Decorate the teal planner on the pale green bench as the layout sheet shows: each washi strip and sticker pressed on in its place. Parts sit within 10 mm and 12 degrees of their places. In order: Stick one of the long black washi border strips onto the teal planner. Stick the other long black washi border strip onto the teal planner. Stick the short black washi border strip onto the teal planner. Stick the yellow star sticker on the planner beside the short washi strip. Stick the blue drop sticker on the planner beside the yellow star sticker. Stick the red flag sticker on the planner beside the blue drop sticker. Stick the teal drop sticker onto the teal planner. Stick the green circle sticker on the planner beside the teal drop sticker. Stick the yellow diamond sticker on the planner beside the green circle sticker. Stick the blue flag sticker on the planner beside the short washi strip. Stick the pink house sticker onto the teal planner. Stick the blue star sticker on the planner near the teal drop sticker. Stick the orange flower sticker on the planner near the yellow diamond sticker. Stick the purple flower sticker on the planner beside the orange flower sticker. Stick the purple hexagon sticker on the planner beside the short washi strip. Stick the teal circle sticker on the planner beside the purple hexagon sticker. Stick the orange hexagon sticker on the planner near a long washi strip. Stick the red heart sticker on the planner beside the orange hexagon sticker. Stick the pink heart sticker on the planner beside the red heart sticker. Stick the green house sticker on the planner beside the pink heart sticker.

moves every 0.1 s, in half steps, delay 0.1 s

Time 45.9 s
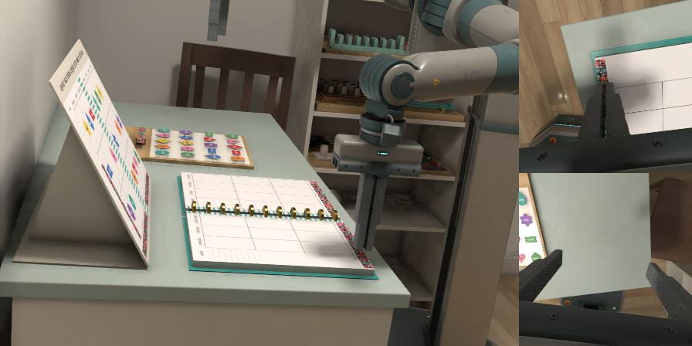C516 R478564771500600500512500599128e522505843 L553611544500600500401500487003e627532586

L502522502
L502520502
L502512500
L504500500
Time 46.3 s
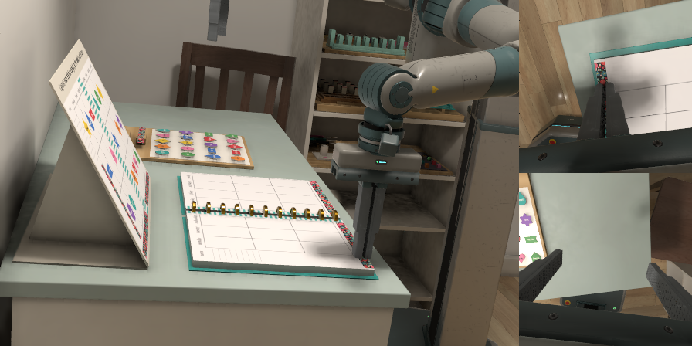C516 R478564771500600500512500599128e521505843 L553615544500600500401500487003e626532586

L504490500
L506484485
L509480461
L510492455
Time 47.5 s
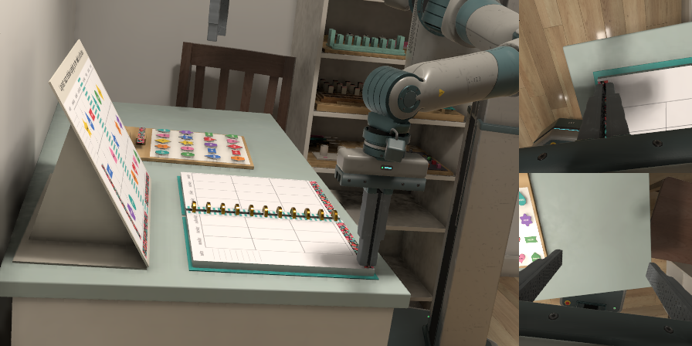C516 R478564770500600500512500599128e521506843 L554614538500600500401500487003e624532585

L492492580
L494504568
L497520542
L500524516
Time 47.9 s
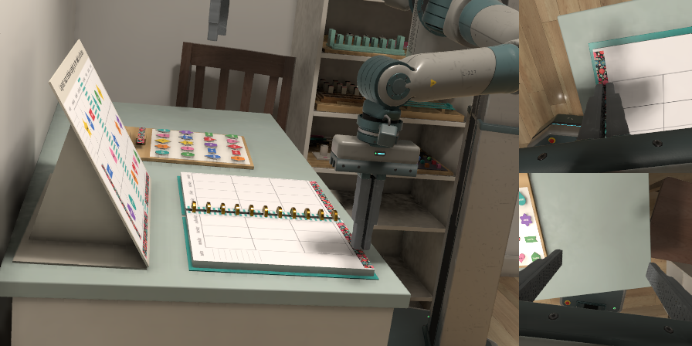C516 R478563771500600500512500599128e522505844 L552613549500600499401500487003e628532586

hold
L502500502
L502490504
L500484518e502506500
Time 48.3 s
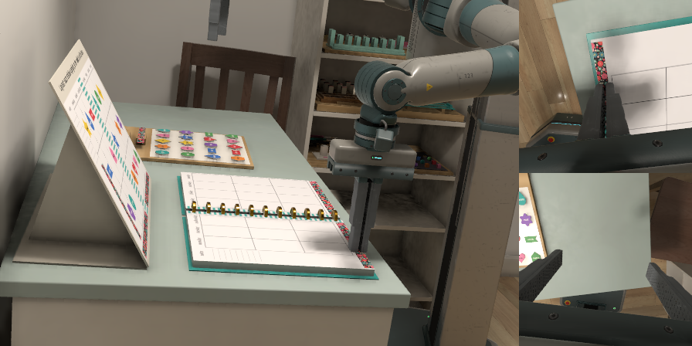C516 R478563771500600500512500599128e521505843 L552615551500600500401500487003e628532586

L495482542
L496492550
L497510538
L500518518
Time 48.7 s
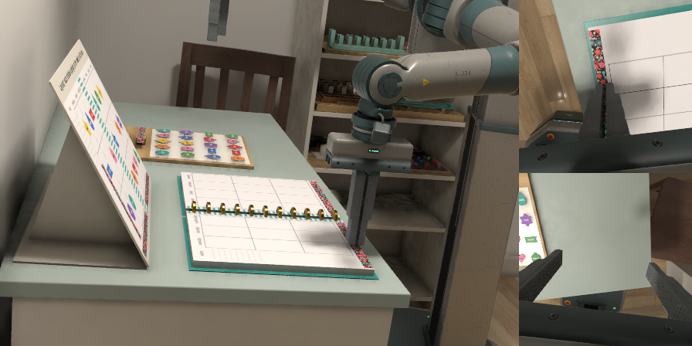C516 R478564771500600500512500599128e522506843 L551613556500600500401500487003e630533586

L500514504
L500500500
L502490502
L500484516
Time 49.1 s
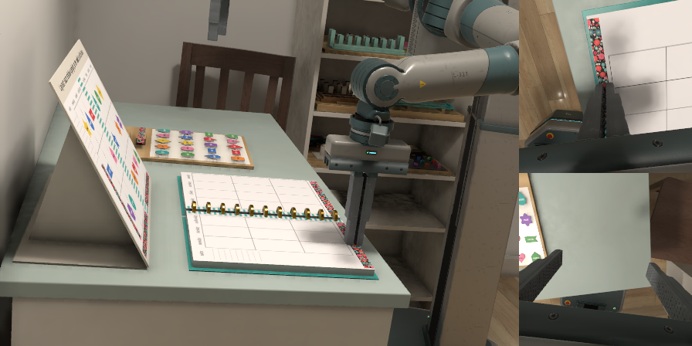C516 R478563771500600500512500599128e521506843 L551615558500600500401500487003e630532586

L497482542
L496492550e508504503
L497510538
L500518518
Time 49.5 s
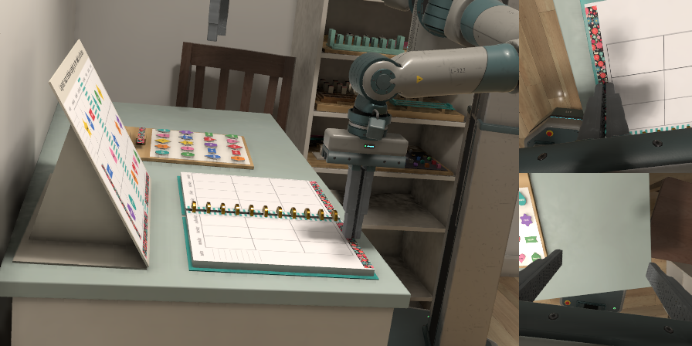C516 R478564771500600500512500599128e522506843 L550613563500600500401500487003e632532587

L502516504
L500500500
L502490502
L500484516
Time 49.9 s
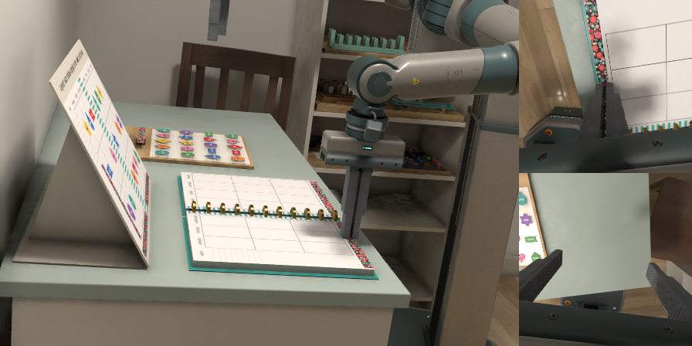C516 R478564771500600500512500599128e521505843 L550615565500600500401500487003e631533587

L495482542
L496492550
L497510538e498506500
L500518516
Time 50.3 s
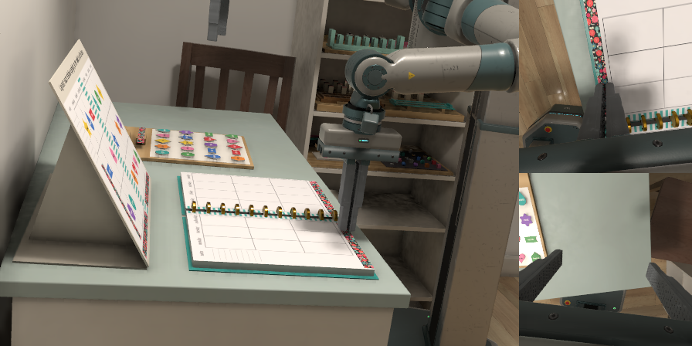C516 R478564771500600500512500599128e521505843 L549613571500600500401500487003e632532587

L502516504
L502500500
L502490502
L500484516
L497482542
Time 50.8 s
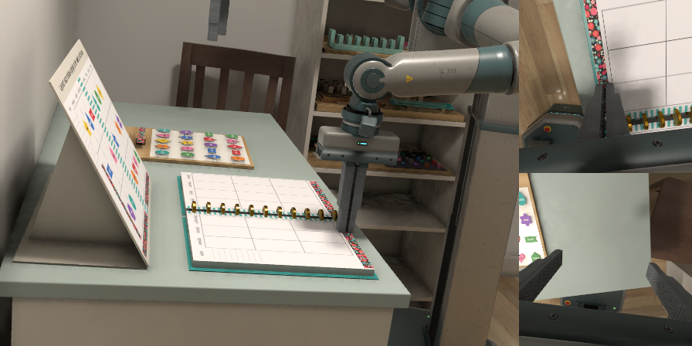C516 R478564771500600500512500599128e521505843 L549615572500600500401500487003e632533587

L496492550
L497510538
L500518518
L502516504
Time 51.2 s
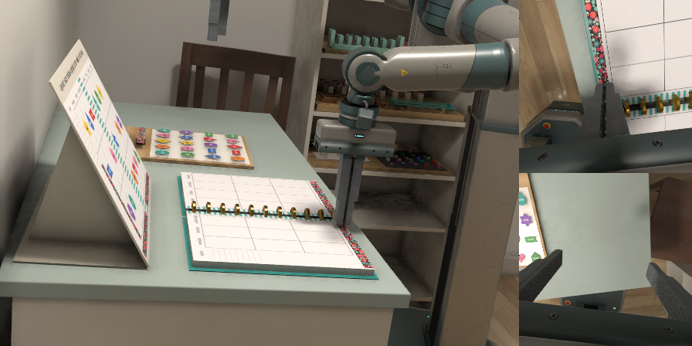C516 R478564771500600500512500599128e521505843 L548614578500600500401500487003e632532587

hold
L502506500
hold
hold
L500484502e500506500
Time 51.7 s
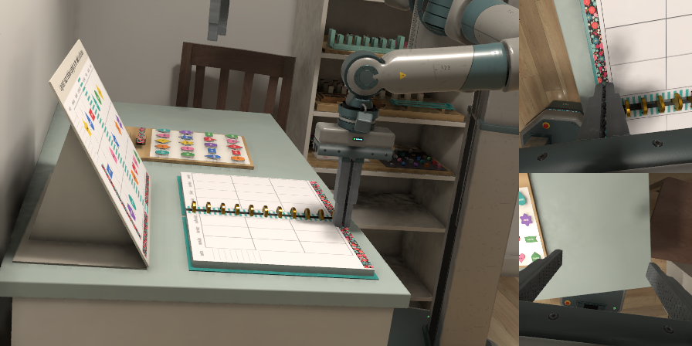C516 R478564771500600500512500599128e521505843 L548615579500600500401500487003e632532587

L495464507e498506500
L472444529
L449438552
L426454576
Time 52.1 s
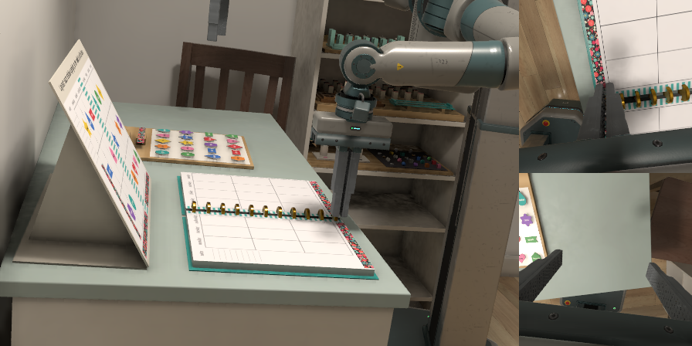C516 R478563770500600500512500599128e521506843 L545609581500600500401500487003e631533587

L413474586500502500523
L406490591
L406496591e388484492
L406498593e381486498
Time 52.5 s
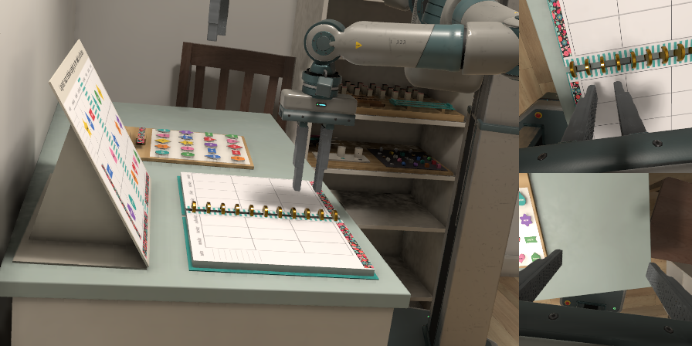C516 R478564771500600500512500599128e522505843 L530605596500600500401500487026e617529584

L406498593
L404496593
L406498593
L406498593
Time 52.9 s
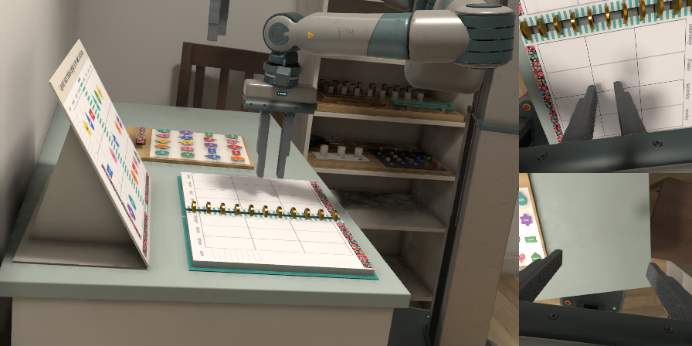C516 R478564771500600500512500599128e522506843 L514605611500600500401500487026e596526584

L406498593500502502500
L406496591e374476541
L406496593
L406496593
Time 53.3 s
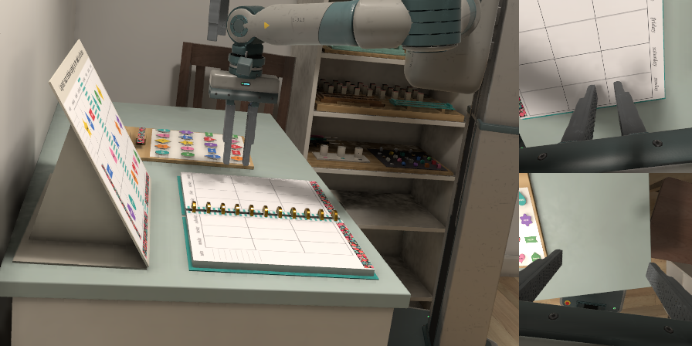C516 R478563771500600500512500599128e522506843 L497605627500600500401500488026e575523589

L406498593
L406498591
L406496591500502500500
L406496593e390488577
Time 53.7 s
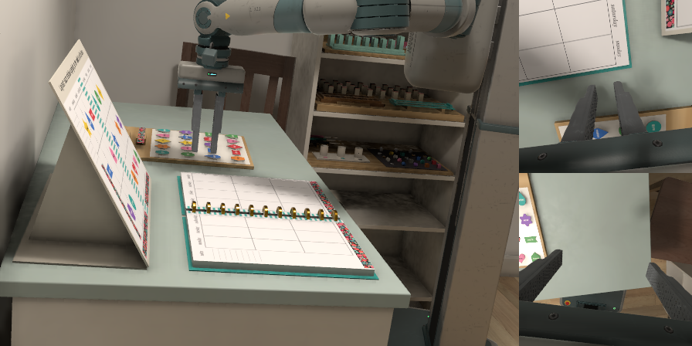C516 R478564771500600500512500599128e522505843 L480605643500600499401500488026e554520598

L406498593
L406496593
L406496593
L406498593
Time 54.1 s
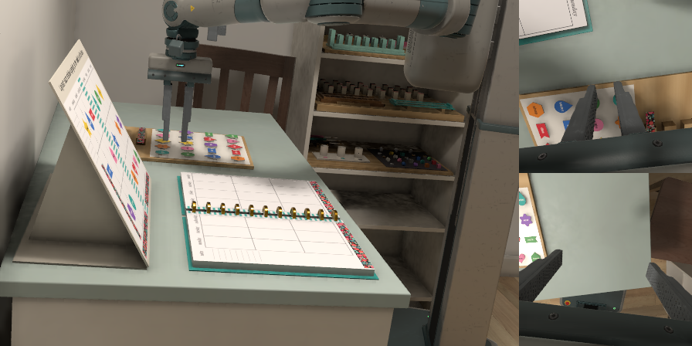C516 R478564771500600500512500599128e522505843 L464605659501600499401501489026e535519612

L411502590e415506603
L424508575500502502500
L443512558
L468510532
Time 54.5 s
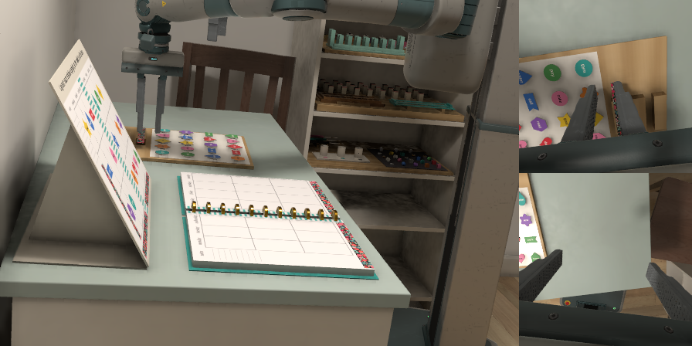C516 R478564771500600500512500599128e522506843 L449606673501600500401501490026e521519629

L486506514
hold
L502498502
hold
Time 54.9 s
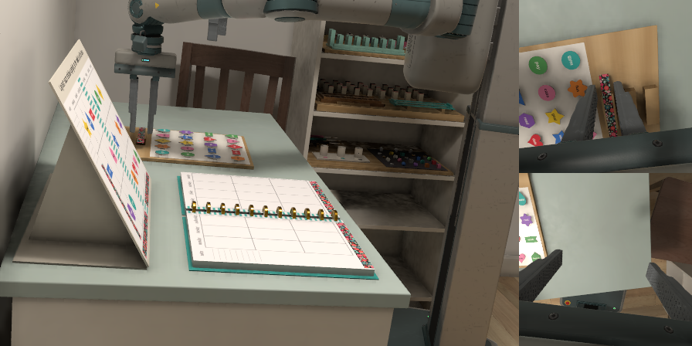C516 R478563771500600500512500599128e522506843 L445608676501600500401501490026e517521634

hold
hold
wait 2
L504498500
hold
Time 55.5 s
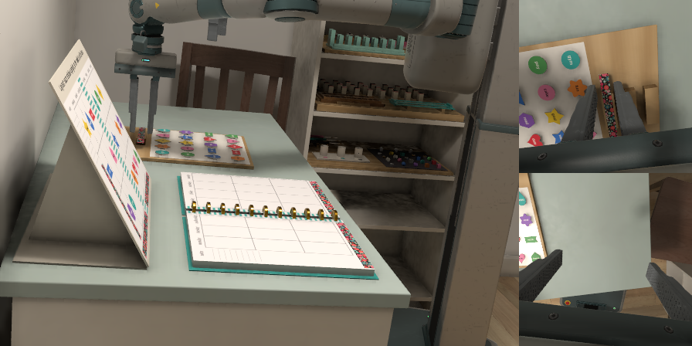C516 R478564771500600500512500599128e522506843 L445608676500600500401500490026e517521634

hold
L502508500
L502520500500498502500
L502530500
L502532500
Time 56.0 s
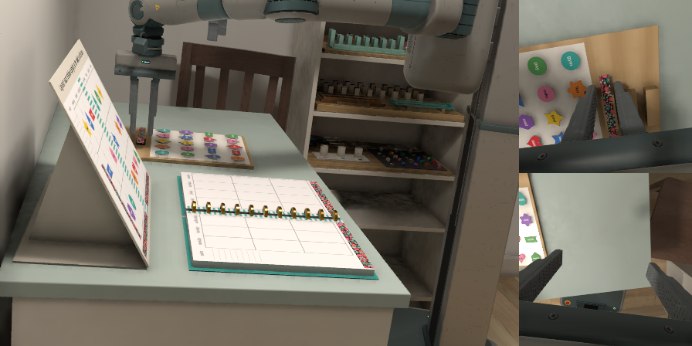C516 R478564771500600500512500599128e522506843 L446609676500600500401500490026e517522634

L502526500
L504516502
hold
hold
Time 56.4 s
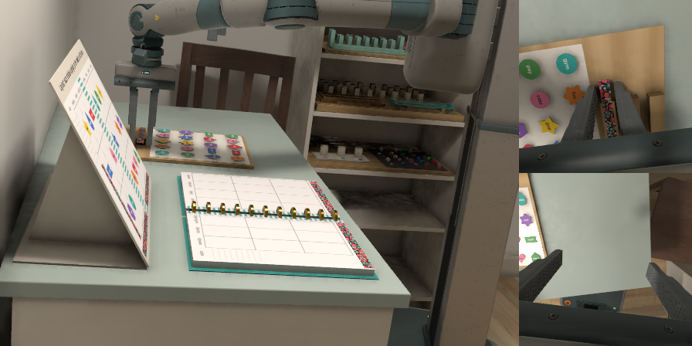C516 R478564771500600500512500599128e522506843 L446615675500600500401500489026e517525634

L502498500
L502498500500500500474
hold
hold
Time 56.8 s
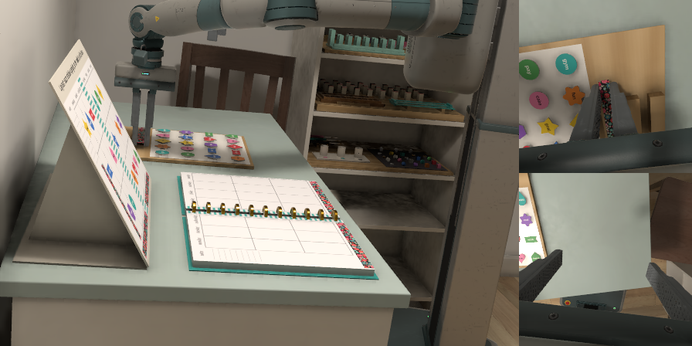C516 R478564771500600500512500599128e522506843 L446615675500600500401500489014e517525634

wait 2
L504494502
L504492502
L504486502
L504478502
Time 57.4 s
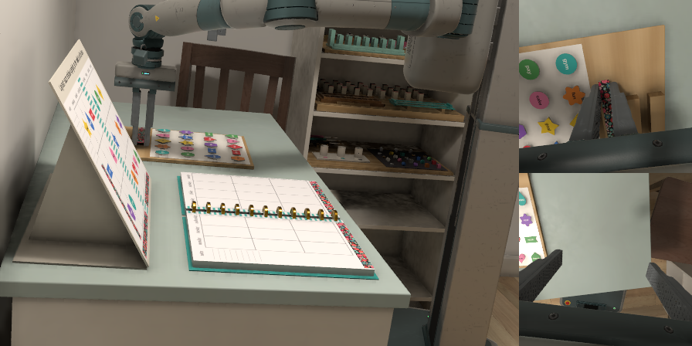C516 R478564771500600500512500599128e522506843 L446615675500600500401500489014e517525634

L504456500
L502430500e500466502
L502400500e502452500
L504380497e504444498
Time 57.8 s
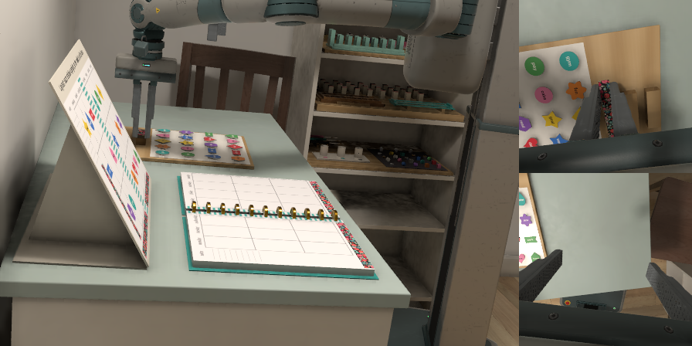C516 R478564771500600500512500599128e522505843 L446609675500600500401500489014e518522633

L517380476e519446480
L533396448500498498500e533456460
L549430415500490498500e554470436
L559464392500478498500
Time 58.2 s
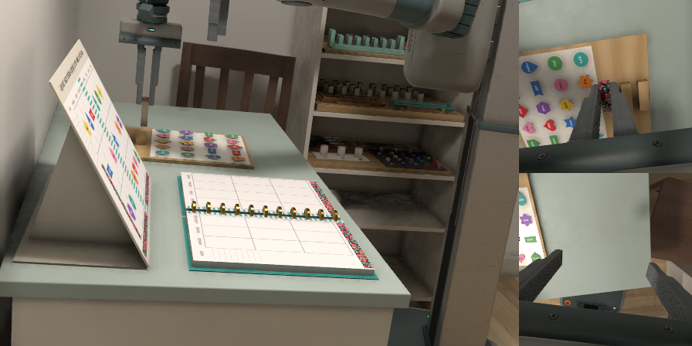C516 R478564771500600500512500599128e522505843 L448589672499600500401499489014e522512629

L565486381500468500500
L567494377500462500500
L569496379500460500500
L569498379500458498500e577512433
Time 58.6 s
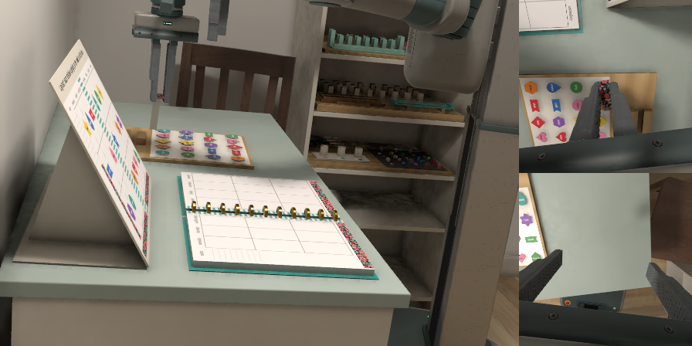C516 R478564771500600500512500599128e522505843 L458585652499600500404499473014e535511614

L569498379500458498500e578508439
L567498379498458498500
L567498379498458500500
L567496379498458500500
